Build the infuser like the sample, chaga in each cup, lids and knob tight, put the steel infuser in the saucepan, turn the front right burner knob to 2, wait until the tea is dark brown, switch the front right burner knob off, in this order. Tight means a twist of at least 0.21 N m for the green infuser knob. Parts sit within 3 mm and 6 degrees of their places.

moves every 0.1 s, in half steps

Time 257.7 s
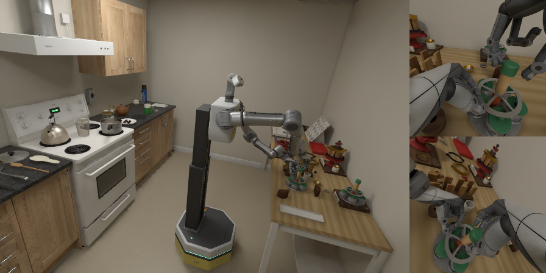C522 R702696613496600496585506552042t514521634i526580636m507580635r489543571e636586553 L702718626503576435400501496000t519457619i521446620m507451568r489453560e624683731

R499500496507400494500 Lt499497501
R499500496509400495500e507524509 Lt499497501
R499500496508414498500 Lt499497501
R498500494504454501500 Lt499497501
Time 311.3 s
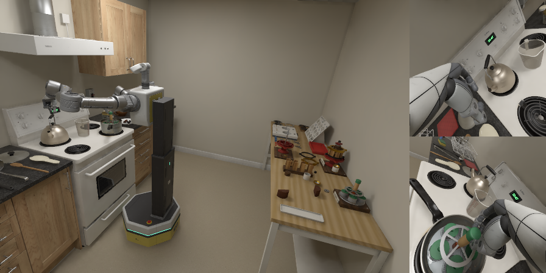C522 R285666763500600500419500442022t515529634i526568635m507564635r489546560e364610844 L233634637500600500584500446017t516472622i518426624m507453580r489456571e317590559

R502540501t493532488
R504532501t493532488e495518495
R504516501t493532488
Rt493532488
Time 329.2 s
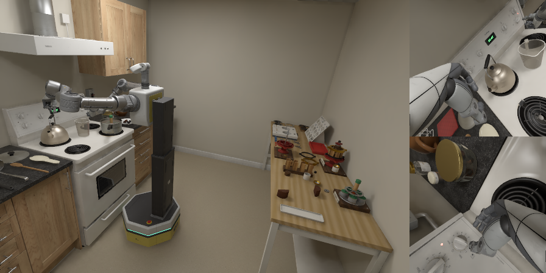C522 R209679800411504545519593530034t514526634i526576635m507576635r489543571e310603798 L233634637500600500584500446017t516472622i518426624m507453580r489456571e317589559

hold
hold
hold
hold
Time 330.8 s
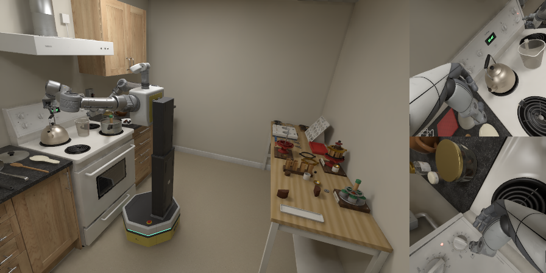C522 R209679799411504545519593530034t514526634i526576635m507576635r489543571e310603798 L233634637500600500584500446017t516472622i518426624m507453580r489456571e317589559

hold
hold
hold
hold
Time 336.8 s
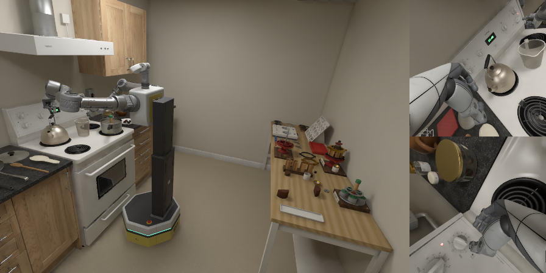C522 R209679799411504545519593530034t514526634i526576635m507576635r489543571e310603798 L233634637500600500584500446017t516472622i518426624m507453580r489456571e317589559

hold
hold
hold
hold
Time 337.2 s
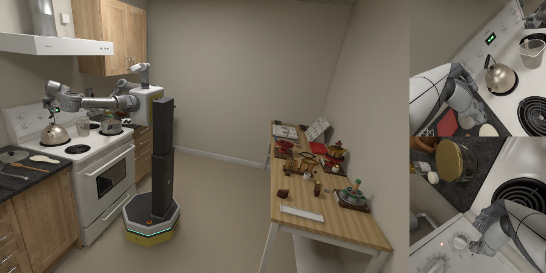C522 R209679799411504545519593530034t514526634i526576635m507576635r489543571e310603798 L233634637500600500584500446017t516472622i518426624m507453580r489456571e317589559

hold
hold
hold
hold
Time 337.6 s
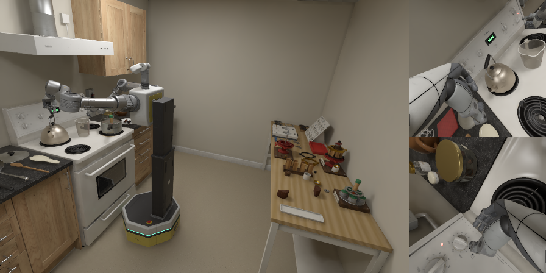C522 R209679799411504545519593530034t514526634i526576635m507576635r489543571e310603798 L233634637500600500584500446017t516472622i518426624m507453580r489456571e317589559

hold
hold
hold
hold
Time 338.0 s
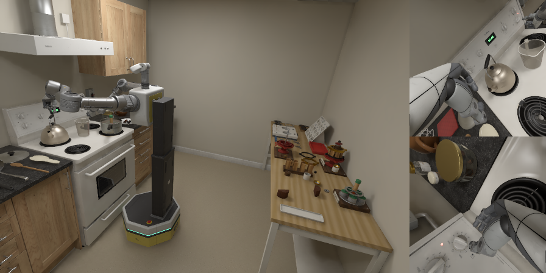C522 R209679799411504545519593530034t514526634i526576635m507576635r489543571e310603798 L233634637500600500584500446017t516472622i518426624m507453580r489456571e317589559

hold
hold
hold
hold
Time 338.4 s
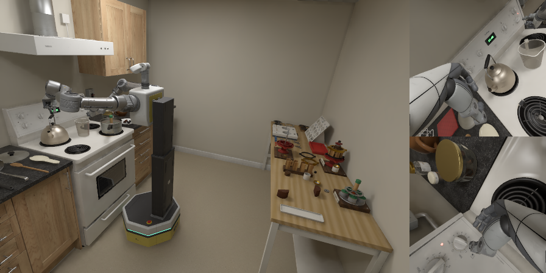C522 R209679799411504545519593530034t514526634i526576635m507576635r489543571e310603798 L233634637500600500584500446017t516472622i518426624m507453580r489456571e317589559

hold
hold
hold
hold
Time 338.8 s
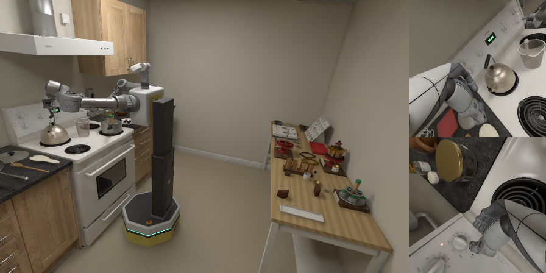C522 R209679799411504545519593530034t514526634i526576635m507576635r489543571e310603798 L233634637500600500584500446017t516472622i518426624m507453580r489456571e317589559

hold
hold
hold
hold
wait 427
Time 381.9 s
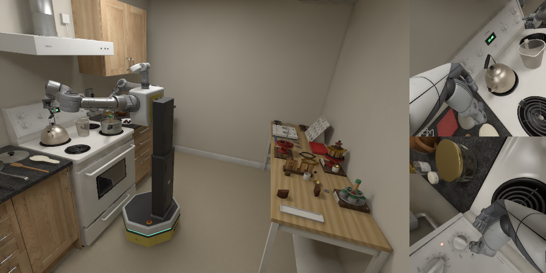C522 R209679799411504545519593530034t514526634i526576635m507576635r489543571e310603798 L233634637500600500584500446017t516472622i518426624m507453580r489456571e317589559

hold
hold
hold
hold
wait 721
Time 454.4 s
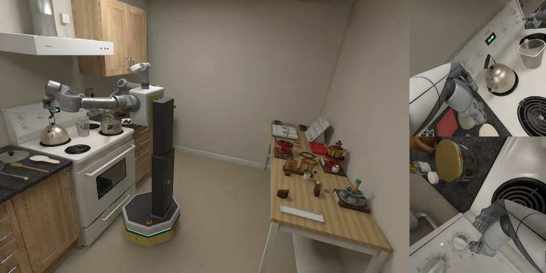C522 R209679799411504545519593530034t514526634i526576635m507576635r489543571e310603798 L233634637500600500584500446017t516472622i518426624m507453580r489456571e317589559

hold
hold
hold
hold
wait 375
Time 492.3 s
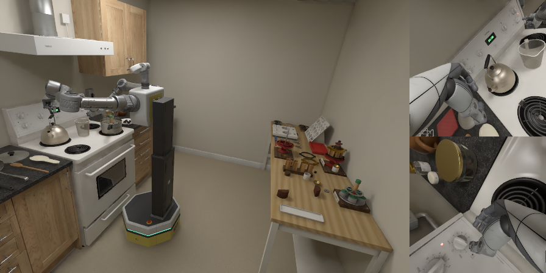C522 R209679799411504545519593530034t514526634i526576635m507576635r489543571e310603798 L233634637500600500584500446017t516472622i518426624m507453580r489456571e317589559

hold
hold
hold
hold
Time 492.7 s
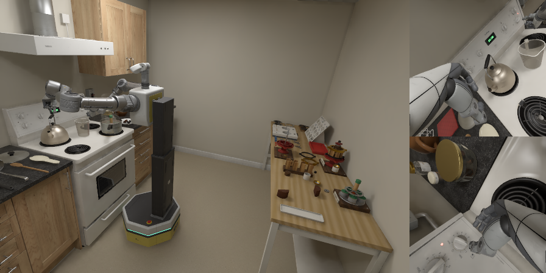C522 R209679799411504545519593530034t514526634i526576635m507576635r489543571e310603798 L233634637500600500584500446017t516472622i518426624m507453580r489456571e317589559

hold
hold
hold
hold
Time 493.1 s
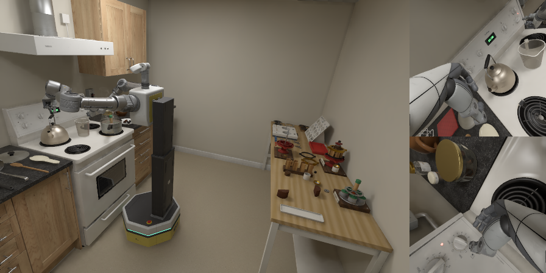C522 R209679799411504545519593530034t514526634i526576635m507576635r489543571e310603798 L233634637500600500584500446017t516472622i518426624m507453580r489456571e317589559

hold
hold
hold
hold
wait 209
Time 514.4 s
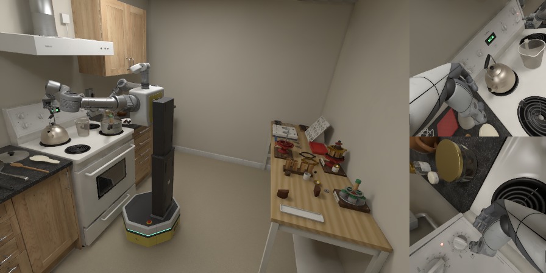C522 R209679799411504545519593530034t514526634i526576635m507576635r489543571e310603798 L233634637500600500584500446017t516472622i518426624m507453580r489456571e317589559

hold
hold
hold
hold
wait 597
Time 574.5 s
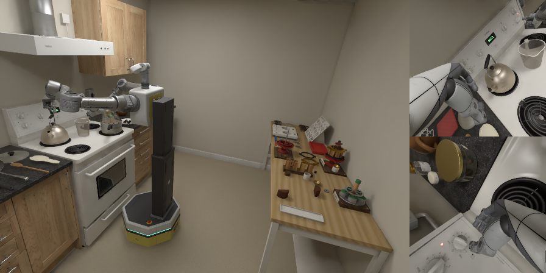C522 R209679799411504545519593530034t514526634i526576635m507576635r489543571e310603798 L233634637500600500584500446017t516472622i518426624m507453580r489456571e317589559

hold
hold
hold
hold
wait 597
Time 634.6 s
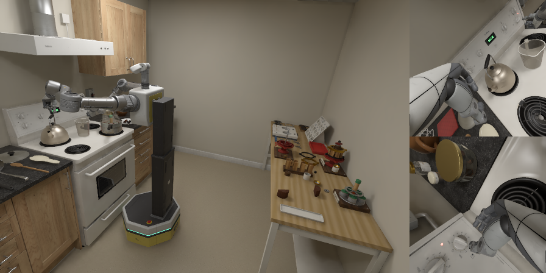C522 R209679799411504545519593530034t514526634i526576635m507576635r489543571e310603798 L233634637500600500584500446017t516472622i518426624m507453580r489456571e317589559

hold
hold
hold
hold
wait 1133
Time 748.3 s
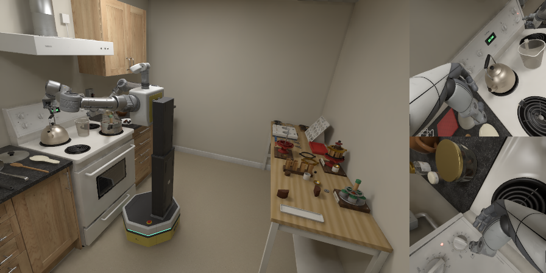C522 R209679799411504545519593530034t514526634i526576635m507576635r489543571e310603798 L233634637500600500584500446017t516472622i518426624m507453580r489456571e317589559

R490492517502500501500t500501500i500499500m500498500
R474488532506498500500t501504500i500495500m500495500
R462490536508498498500m500495500e494532487
R458494535506498498500t501504500i500495500m500495500e491540482
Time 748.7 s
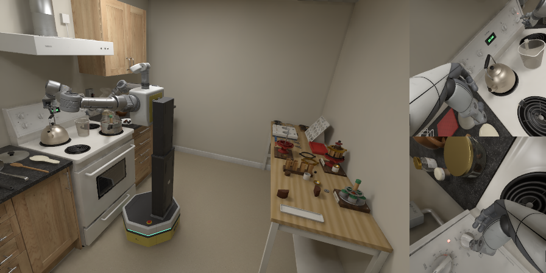C522 R202677805410503544519592534026t515529634i526572635m507571635r489543571e310606797 L233634637500600500584500446017t516472622i518426624m507453580r489456571e317589559

R461500525t501504500i500495500m500495500e489538474
R469502515502500499500i500495500m500495500e487536468
R486502508t501503500i500495500m500495500
Rt501504500i500495500m500495500
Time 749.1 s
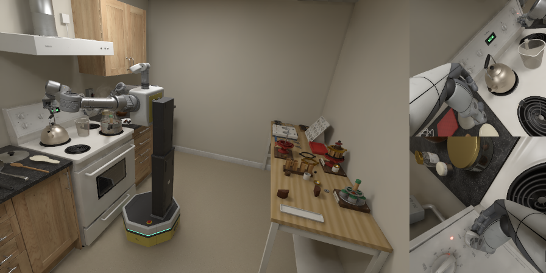C522 R196678808410503544520591535016t516533634i526565635m507564635r489543571e308611792 L233634636500600500584500446017t516472622i518426624m507453580r489456571e317590559

Ri500495500m500496500
Rt501504500i500495500m500495500
Rt501504500i500495500m500495500
Rt501504500i499500499m500501500
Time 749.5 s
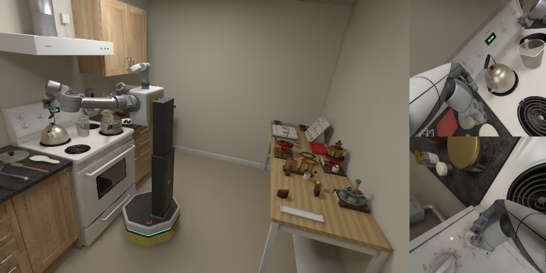C522 R196678808410503544520591535007t516537634i526561636m507560635r489543571e308611792 L233634637500600500584500446017t516472622i518426624m507453580r489456571e317590559

Rt500504499i499497499m499499499
Rt501515495i498492497m499493497r500501498
Rt502523490i497486495m499487494r500500497
Rt502525489i497485494m499487493r500500497
Rt502526489i497485494m499487493r500500497
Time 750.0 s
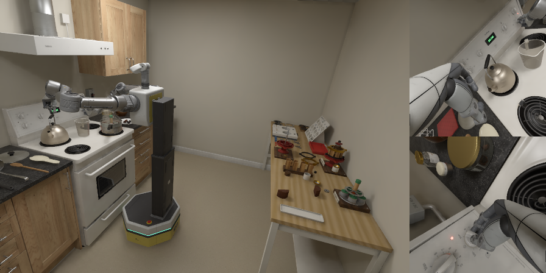C522 R196678808410502544520591535004t517539634i525560635m507559635r489543568e308611792 L233634637500600500584500446017t516472622i518426624m507453580r489456571e317590559

Rt502526489r500500497
Rt502526489r500500497
R502496501495500504500t502526489r500501497
R502496499470506511500t502526489r500501497
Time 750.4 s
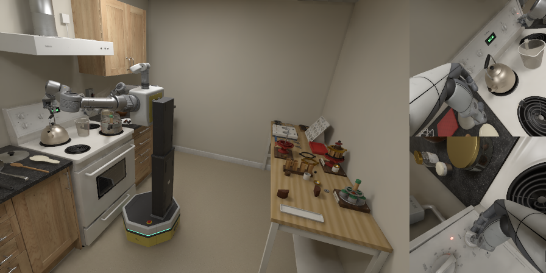C522 R196678808410503544519592534004t517539634i526559635m507559635r489544564e308611793 L233634637500600500584500446017t516472622i518426624m507453580r489456571e317590559

R500494500442512516500t502525489r500501497
R500494500429514520500t502526489
R500494500425516521500t502526489i497487494r500501498
R502494501425516521500t502526489
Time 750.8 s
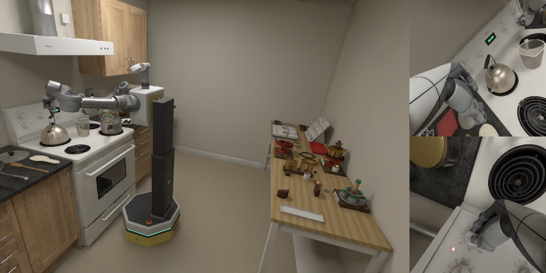C522 R196678808414512549509599492004t517539634i526559635m507559635r489545561e313610802 L233634637500600500584500446017t516472622i518426624m507453580r489456571e317589559

R502494501425516521500t502526489i497487495r500502499
R501494502425516523500t502526489
R503494503424516524500t502526489
R503494503423516522500t502526489
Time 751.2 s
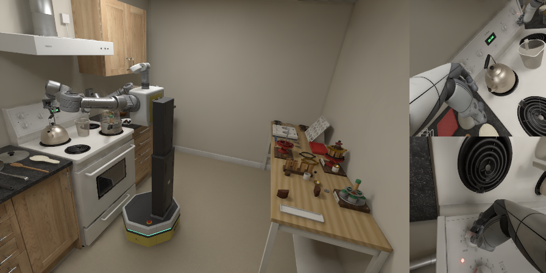C522 R196678808417529549488575435004t517539634i526558635m507559635r489547560e321614813 L233634637500600500584500446017t516472622i518426624m507453580r489456571e317590559

R503494503425516521500t502526489m498486493
R504496505425516523500t502526489
R504496505425516523500t501526489
R504496505425516523500t501526489m501487494
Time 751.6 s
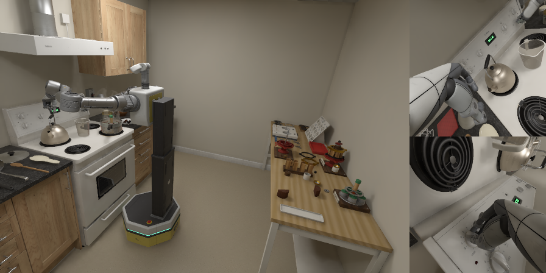C522 R196677808418540540472533410003t517539634i526558635m505559635r489547560e328623819 L233634637500600500584500446017t516472622i518426624m507453580r489456571e317590559

R504498505427516522500t501526489
R504498505445512518500t501526489
R503500503463508510500t501526489
R503502503481504505500t501526489i497489495m497486493
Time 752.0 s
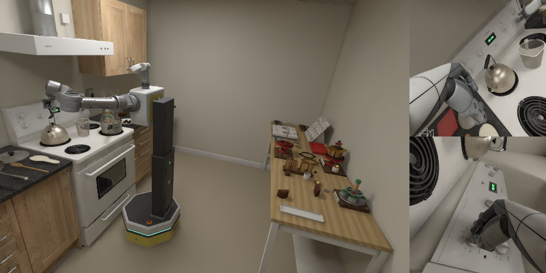C522 R196677808415545528461483409003t517539634i526557635m509560635r489547560e331627821 L233634637500600500584500446017t516472622i518426624m507453580r489456571e317590559

Rt501526489
R502502501498502501500t501526489i497490496m497485492
Rt501526489i497491496
Rt501526489
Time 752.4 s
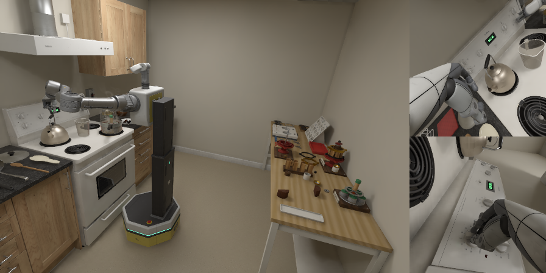C522 R196677808415545527461480410004t517539634i525557635m507561636r489547560e331628821 L233634636500600500584500446017t516472622i518426624m507453580r489456571e317590559

Rt501520492i498493497m499488494
R501502502t500507498i500498499m500496498
R501504502t500499500i501500500m501500500
Ri500501500m500501500
R501504504499502498500
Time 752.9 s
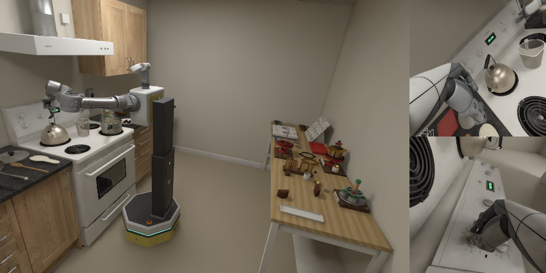C522 R196677808415544527461480410007t516537634i526558635m507561635r489547560e331628820 L233634636500600500584501446017t516472622i518426624m507453580r489456571e317590559

Rt500500499i500501500m500502501
Rt500498500i500503500m500504501
R503504503t499494500i500510500m500509501r500498503
Rt498491500i500513500m500514501r500497507
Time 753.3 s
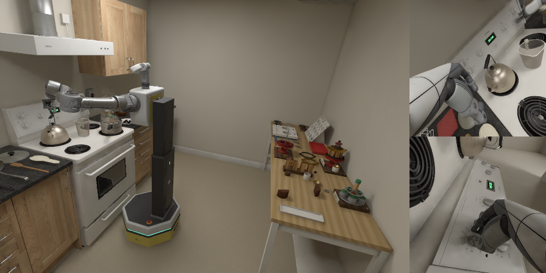C522 R196677808415545528460480410010t516535634i526561635m507563634r489547560e331628820 L233634636500600500584500446017t516472622i518426624m507453580r489456571e317590559

R502502499t498490500i500513500m500518501r500497507
R507500494t499494500m500518502r500499506e499518496 L502498501
R527496484t500498501m500515503r500500504
R549490482502500499500m500500501r500500503
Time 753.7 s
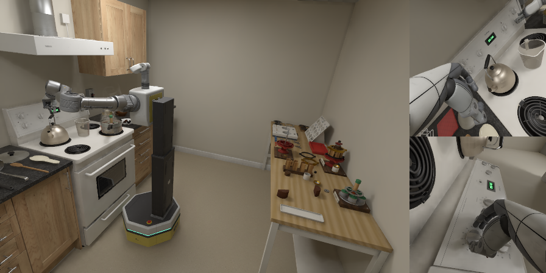C522 R197677807415546528460480410038t514525634i526575635m507583635r489544569e334634822 L233634637500600500584500446017t516472622i518426624m507453580r489456571e317590559

R568476483506498500500t500501500m500494500
R581468477512496499500m500493500
R588464473516496498500
R587464469515496496500m500498500
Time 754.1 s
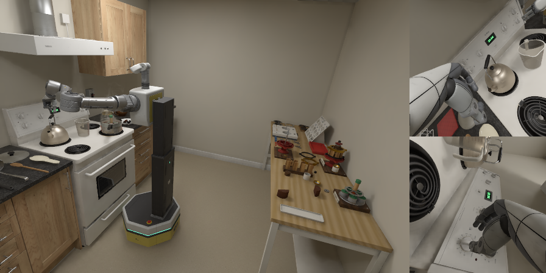C522 R211672804416545530461487409034t514526634i526575635m507577636r489544571e351650826 L233634637500600500584500446017t516472622i518426624m507453580r489456571e317590559

R584466468515496496500
R582466467515496496500
R576468468513496496500
R567472473512496497500
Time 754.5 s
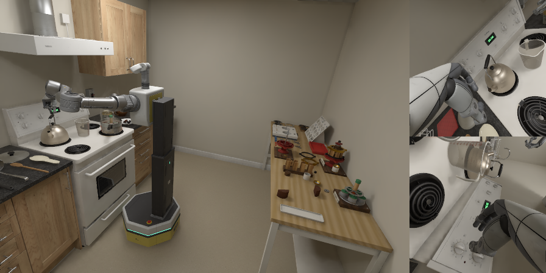C522 R231664797416543534463501407034t515526634i526575635m507576636r489544571e363652832 L233634637500600500584500446017t516472622i518426624m507453580r489456571e317590559

R547482481508498498500
R522492490
R505500496
hold
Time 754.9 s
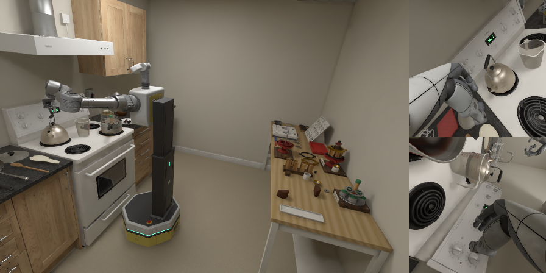C522 R237662794417543535464504407034t515526634i526575635m507576636r489544571e366651834 L233634637500600500584500446017t516472622i518426624m507453580r489456571e317590559

hold
hold
hold
R503498497
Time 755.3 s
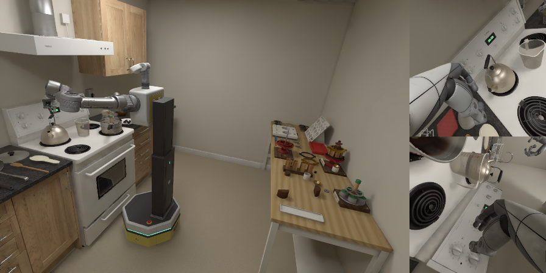C522 R237662794417543534464504407034t515526634i526575635m507576636r489544571e366651834 L233634637500600500584500446017t516472622i518426624m507453580r489456571e317590559

hold
hold
hold
hold
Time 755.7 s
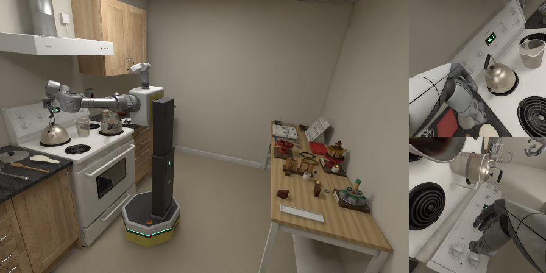C522 R237662794417543534464504407034t515526634i526575635m507576636r489544571e366651834 L233634637500600500584500446017t516472622i518426624m507453580r489456571e317590559

R502498501
hold
hold
hold
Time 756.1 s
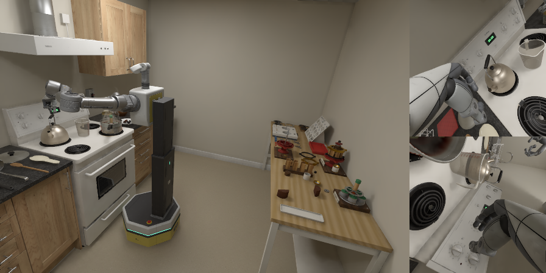C522 R237662794417543534464504407034t515526634i526575635m507576636r489544571e366651834 L233634637500600500584500446017t516472622i518426624m507453580r489456571e317590559

hold
hold
hold
hold
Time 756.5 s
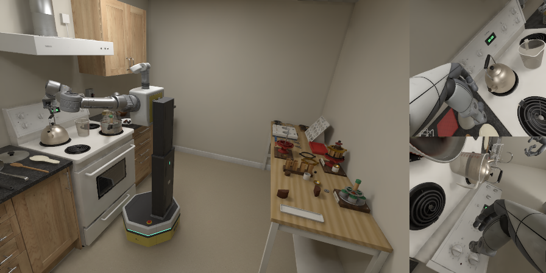C522 R236662794417543534464504407034t515526634i526575635m507576636r489544571e366651834 L233634637500600500584500446017t516472622i518426624m507453580r489456571e317590559

hold
hold
hold
hold
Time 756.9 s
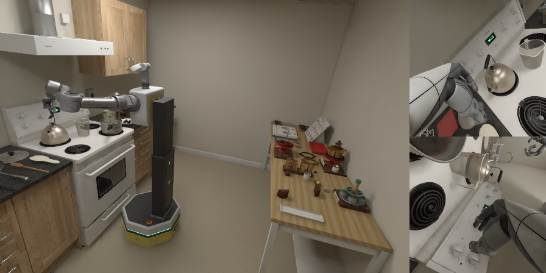C522 R237662794417543534464504407034t515526634i526575635m507576636r489544571e366651834 L233634637500600500584500446017t516472622i518426624m507453580r489456571e317590559

done
